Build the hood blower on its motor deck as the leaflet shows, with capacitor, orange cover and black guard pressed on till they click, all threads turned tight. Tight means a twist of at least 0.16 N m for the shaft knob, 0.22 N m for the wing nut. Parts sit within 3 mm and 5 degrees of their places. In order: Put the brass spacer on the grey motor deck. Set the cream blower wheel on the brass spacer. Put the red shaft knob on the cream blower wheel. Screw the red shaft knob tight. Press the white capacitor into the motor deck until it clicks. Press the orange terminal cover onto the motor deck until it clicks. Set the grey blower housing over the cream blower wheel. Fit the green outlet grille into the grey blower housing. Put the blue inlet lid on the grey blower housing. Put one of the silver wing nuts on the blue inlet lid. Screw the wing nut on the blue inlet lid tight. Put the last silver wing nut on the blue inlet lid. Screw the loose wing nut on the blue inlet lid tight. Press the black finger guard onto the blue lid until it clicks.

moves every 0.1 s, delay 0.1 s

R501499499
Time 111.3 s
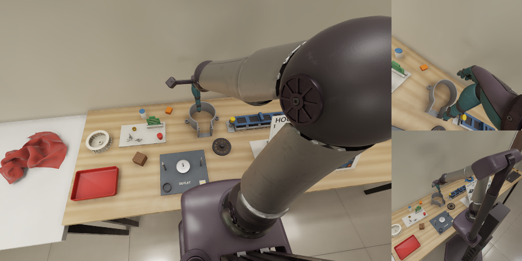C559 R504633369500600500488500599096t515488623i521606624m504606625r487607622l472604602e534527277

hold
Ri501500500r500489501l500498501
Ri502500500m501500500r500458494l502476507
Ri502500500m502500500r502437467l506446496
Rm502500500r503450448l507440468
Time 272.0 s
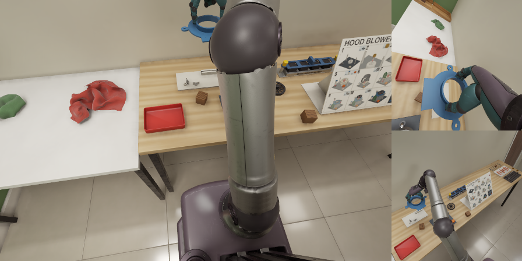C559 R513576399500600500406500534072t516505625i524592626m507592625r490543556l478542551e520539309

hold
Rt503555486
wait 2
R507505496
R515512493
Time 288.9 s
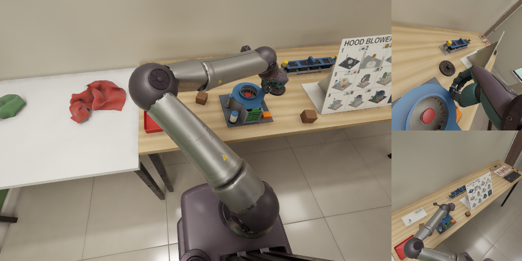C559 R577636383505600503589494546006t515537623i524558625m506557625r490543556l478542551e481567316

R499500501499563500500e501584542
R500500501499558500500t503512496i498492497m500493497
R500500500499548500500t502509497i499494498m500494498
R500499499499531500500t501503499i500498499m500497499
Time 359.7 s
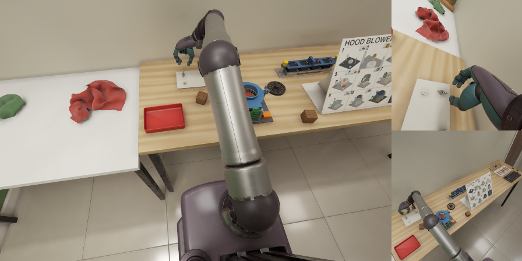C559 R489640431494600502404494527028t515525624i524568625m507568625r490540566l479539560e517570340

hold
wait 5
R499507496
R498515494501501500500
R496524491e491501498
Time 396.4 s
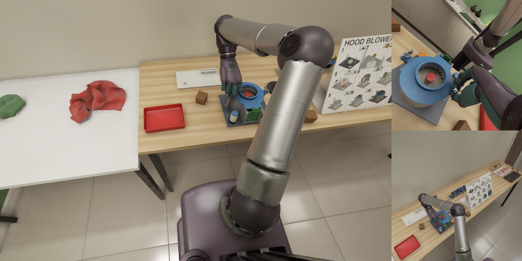C559 R539636378501600494521494403005t516536623i523554624m507559625r490540565l478539558e558557330

R500499498500501500500t504535481i498487494m499480489r500500497l501501497
R500499497500512500500t503533482i497491495m499481489r500500497
R501499497500526500500t503531484i497492496m500481490r500500497l500501498
R500499496500546500500t501527487i497493497m502485492r500500497l500500498
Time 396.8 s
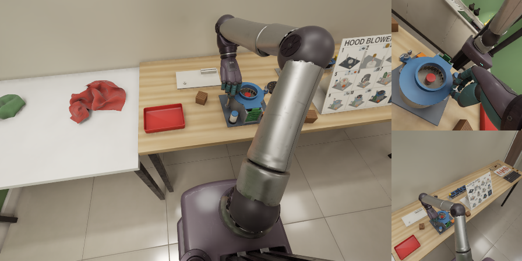C559 R540636378501600494516494401001t517539623i523551623m502557624r490540561l479540555e558557330

R499499496500561501500t500524489m504487493l500500498
R499499496500572501500t498520492i499493498m504489495r500501497l500501498
R498499495500576501500t499519492i500496498m502489495l500501498
R497499495500577501500t501518493i500499500m500489495r500501498
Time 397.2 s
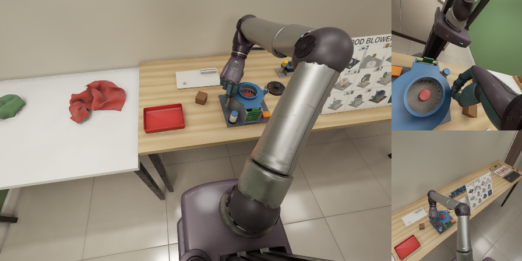C559 R539636377497600496442494418003t512537623i522549622m506560626r490541558l478541552e566554323

R495500496500578501500t504514496i501504502m500490496r500501498l500501499
R495500497500578501500t503512496i501505502m500491496
R495500498500578501500t503511497m499492497r500501499
R495500499500578501500t504509497i501503501m499493497r499501499
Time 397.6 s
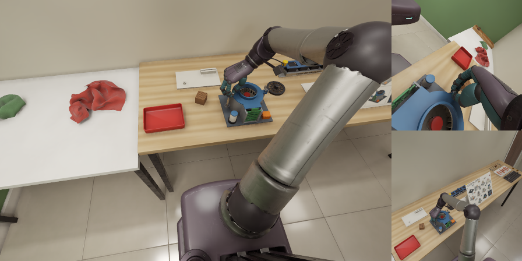C559 R538636377494600499402494481006t512535624i523553624m507560626r490542556l478542551e568545311

R495500500500578501500i500499499m499492496
R496501501500578500500t504512496i499498499m499492496
R497500501500575500500t505517494i499496498m499492496r500501500
R499500500501562500500t506525491i499494498m499489495
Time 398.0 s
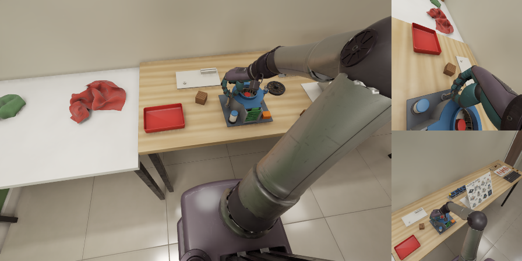C559 R537636377495600503422494563007t513534624i523552623m506558625r489543556l478542551e560534294

R499499500501547500500t505529488i499492497m499487494
R499500500501535499500t505530487m499485493
R499500501500530499500t504526488i499496498
R499500501501529499500t504522490i499498499m499487493
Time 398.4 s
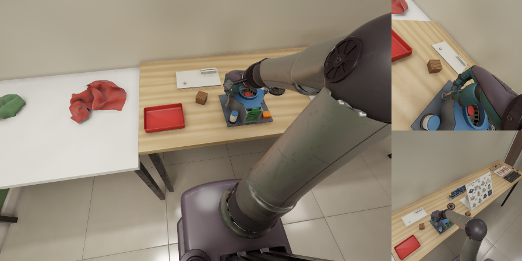C559 R537636377498600505466495594002t514537624i523548622m506559625r490543556l478542551e548529284

R499500501501526500500t505518493i500501500m499489494
R500500501501522500500t505515495i500503501m500490495
R500500501501518500500t506514496m500490496
R500500501500516500500t506515495i500501501m499487495
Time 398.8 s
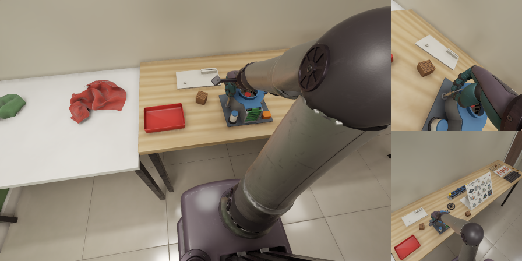C559 R537636378499600506493494600004t512536623i522550622m507560625r490543556l478542551e541527282

R500500501500515500500
R500500501500515500500e474501501
R500500501500515499500t507515495m499489495
R500500501500515499500
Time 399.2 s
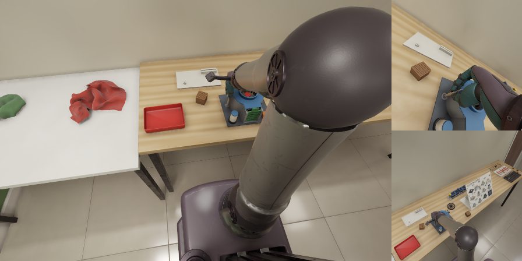C559 R537636378500600506512494599005t512536624i522550623m506561626r490543556l478542551e530528282

R500500501500515499500t508513496m500490495e470504501
R501500501500516500500t509513496i500501500
R501500501500518500500t510512497e469506502
R501500502500528500500t511513496e455511504
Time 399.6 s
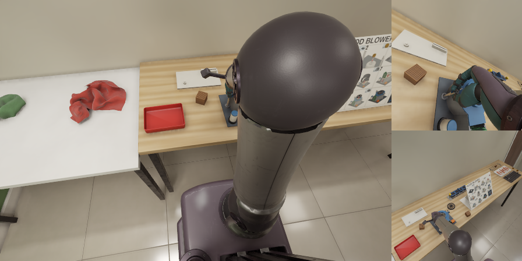C559 R537636378501600505527495596006t510536624i522551623m507561626r490543556l478542551e524528282

R501500503500538499500t511515495i500499499m498487494
R501500503501547499500t512517494i500498499m498486494
R502499503501558499500t512519493i499497499m498486494
R503499503501565499500t513522492i499497499m498484493e428543528
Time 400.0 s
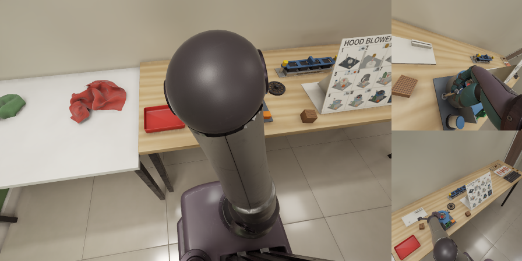C559 R537636379503600504563495577005t510535624i522550622m507561625r490543556l478542551e508533283

R503499503500563499500t514522491
R503500501500552499500m498485493
R503500499500534500500t510521493m499486494
Rt513519495i501501501m498487495
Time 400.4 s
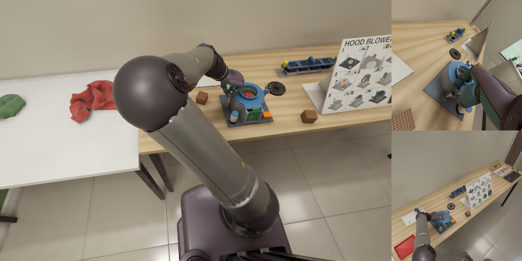C559 R538636380506600502597494524005t502535622i521547621m508562626r490543556l478542551e488546292

R502500497499508500500t515517496
Rt516515497i501502501m497488496
Rt516512498i500503501
Rt516510499i500503501m497490496
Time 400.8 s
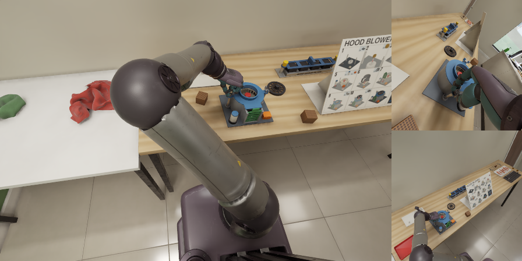C559 R538636380507600502598493516004t500536622i522549623m509562626r490543556l478542551e485549294

Rt516509500i500503501m498491497r500500501
Rt515502501i501507502m498496498r500499502l501498502
Rt514495502i501512502m497501499r500499505l501499505
Rt514493502i501512501m497503499r500498505l501498505
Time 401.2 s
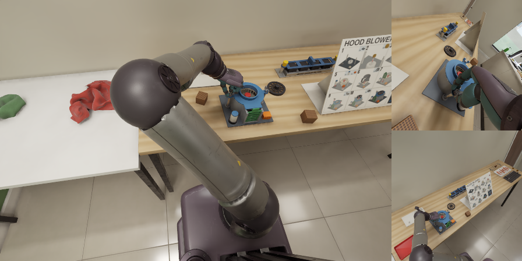C559 R538636380507600502599493516010t500534622i523555624m510563626r490542557l478541552e485549294

Rt516493502m497503499
Rt519496502m497502499r500500502l500500502
R504500496499502500500r500500502l500500502
Rt500501500m497501500r500500502
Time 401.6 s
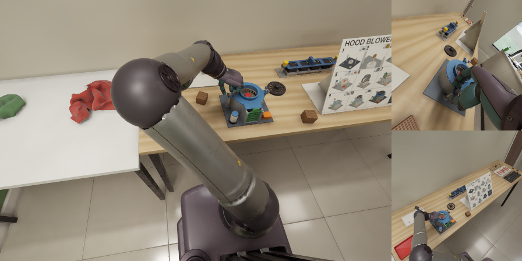C559 R538636380506600502599494515024t518527625i524565625m507566625r490541562l478540557e485549294

Rr500500502l500500502
Rt496501500r500500502
hold
Rm499502500r500499501l501499501
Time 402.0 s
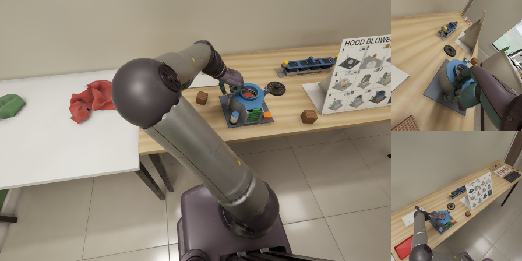C559 R538636380506600501599494514023t516528625i524565625m506565625r490541565l478540559e485549295

Rr500499501
hold
hold
Rm500502501
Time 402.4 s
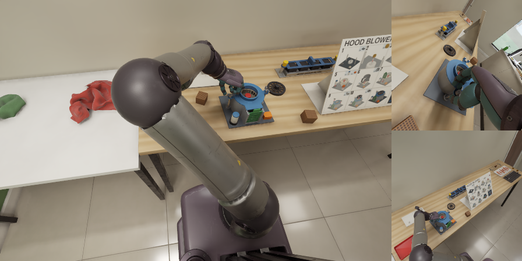C559 R538636380506600501599494514023t515528625i524565625m505566625r490540566l479539560e485549295

hold
R502496497
R502488498
R502480498500495500500
R502477498500485500500m501500500
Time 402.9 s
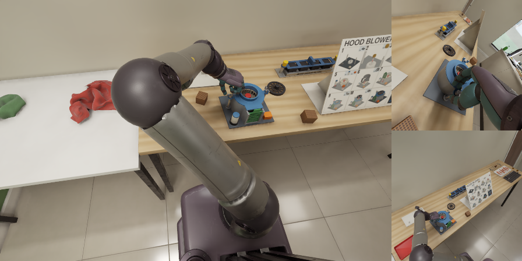C559 R538635379506600501599494514024t515528625i524565625m506567626r490540566l479539560e486549295

R503478499500473500500
R504483500500463500500m501499500
R515488505500459500500t500496500i500505501m500503500
R534492512499462501500
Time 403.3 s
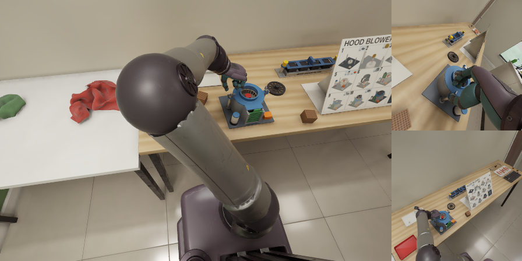C559 R539628380506600502593494537024t515528625i524565625m507567626r490540566l479539560e493541287

R552495519499468501500i500504500
R563497524499475502500
R567498525500479501500e547493527
R568498526500483501500e542499532
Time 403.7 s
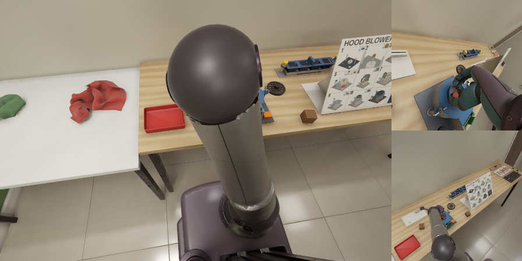C559 R551627385504600502571496570032t515524625i524570625m506570626r490540566l479539560e510533288

R569498525500485501500e539503534
R567499525500486501500e544505534
R566502525499486501500
R565507525499486501500
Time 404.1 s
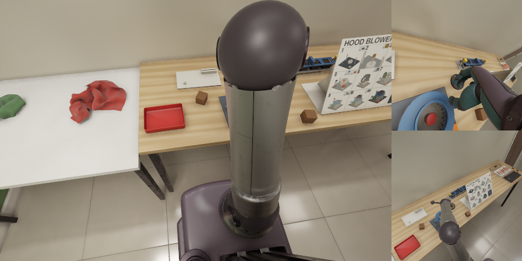C559 R576626394502600502555498583032t515524625i524570625m506570626r490540566l479539560e528534301

R565513524499486501500
R560524522500487501500
R551533518500489501500
R536538513500492501500
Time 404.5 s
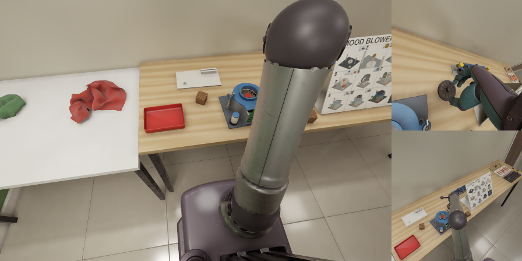C559 R594630402501600500544500590032t515524625i524571625m506570626r490540566l479539560e542537309

R522536508
R510528503
R503519500
R500510499
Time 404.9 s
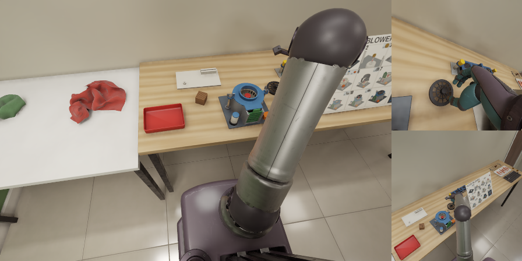C559 R603642405500600500537500593032t515524625i524571625m506570626r490540566l479539560e554544316

hold
R500501499
hold
hold
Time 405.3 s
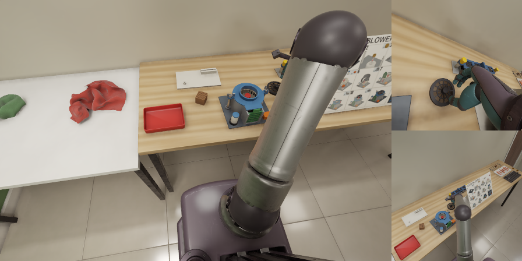C559 R604645405500600500537500593032t515524625i524571625m506570626r490540566l479539560e556544317

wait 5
R497507502
R494515504
R492522506500499500500
R493524505
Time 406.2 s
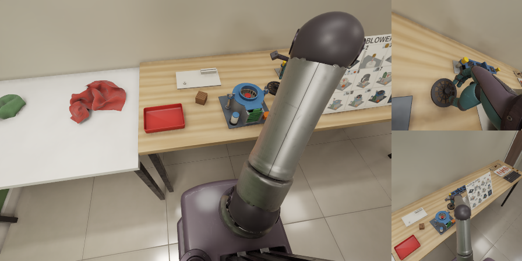C559 R603647406500600500537500593032t515524625i524571625m506570626r490540566l479539560e556545318

R495521502
R498516500
R499510499
hold
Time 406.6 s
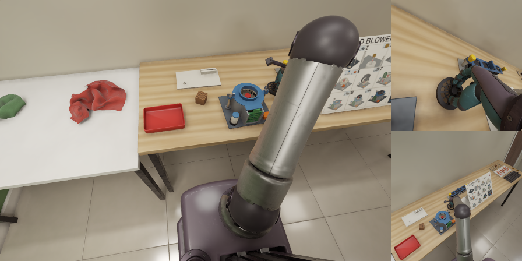C559 R601654407500600500536500593032t515524625i524571625m506570626r490540566l479539560e558548321

hold
Rt500507500i500494500m500493500
Ri500488500m500489500
Rt500506500m500494500
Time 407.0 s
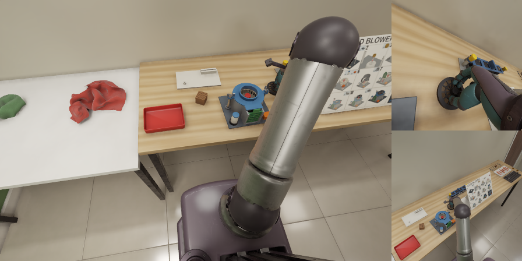C559 R601655407500600500536500593021t515529625i524565626m506564626r490540566l479539560e558549321

Rt500505500i500494500m500495499
Rt500504499m500497499
Rt501508497i499497498m500495498r500500498l500501498
Rt501512496i499495498m500494498r500500497l501500497
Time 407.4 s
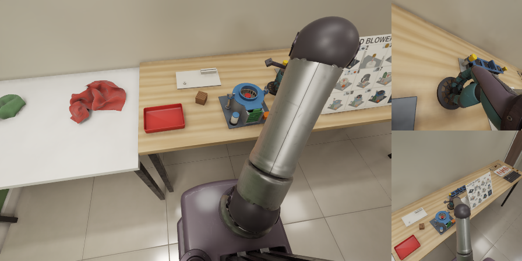C559 R601655407500600500536500593014t515531625i524560626m506560625r490540566l479539560e558549321

Rt501509497i499496498m500496498r500500497l501500497
R500498499i499495499m499495499r500500497l501500497
R500496499m499495498r500500497
R500492499r500500497l500500498
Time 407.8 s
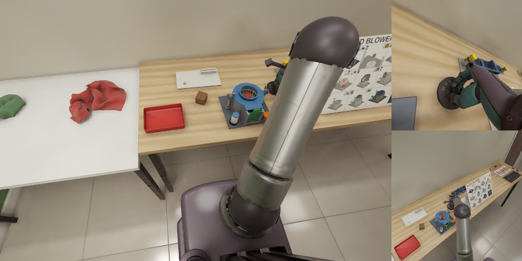C559 R601655407500600500536500593013t515532624i524560625m506559625r490540562l479539556e558549321

R500487499m500496498r500500497l500500498
R500483499
R500483499r500501497l500501498
R499487499
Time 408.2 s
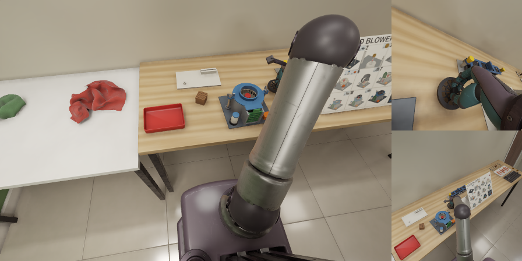C559 R601651407500600500536500593013t515532624i524559625m506559625r490540559l479539553e557547320

R500492499
Rt500509498r499501499l500501499
hold
hold
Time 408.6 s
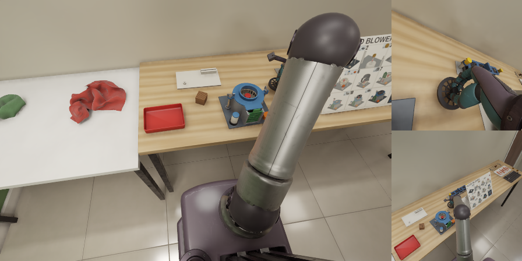C559 R601649407500600500536500593013t515532624i524559625m506559625r490541557l478541552e556546319

Rr500502499l500501499
hold
R499495499
R499487499
R497474497
R494461495500499500500
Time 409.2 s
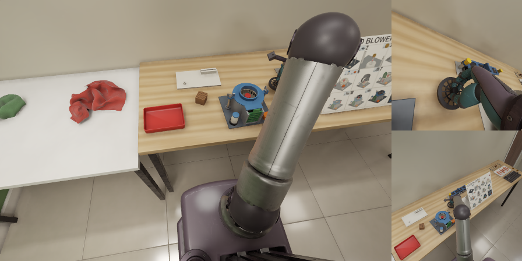C559 R601648407500600500536500593012t515532624i524559625m506559625r490543556l478542551e555546319

R486452489500498500500
R475448483500496500500
R463453475500494500500
R453463469500492500500
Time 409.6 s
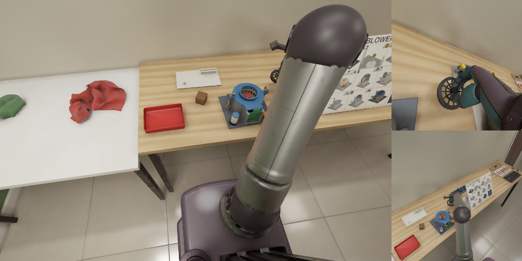C559 R597634405500600500535500594012t515532624i524559625m506559625r490543556l478542551e550540312

R446476464500490500500
R442487462500489500500t500510497i499495498m500495498
R441496461500489501500t501512497
R443500462500490501500t501513496i499494497m500494497
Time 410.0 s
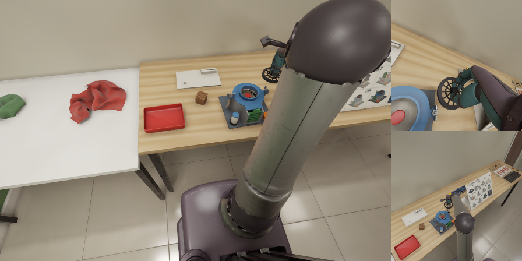C559 R581624395500600501525499597012t515532624i524559625m506559625r490543556l478542551e543531296

R449503466500491501500t501508498i499496499m500496499
R457504471500493501500
R469506479500494500500m500496498
R480507486t500508498
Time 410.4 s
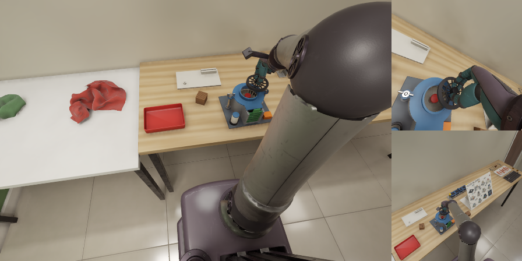C559 R563624384500600501515499599013t515532624i523560625m506560625r490543556l478542551e539528283

R490506492
hold
hold
hold
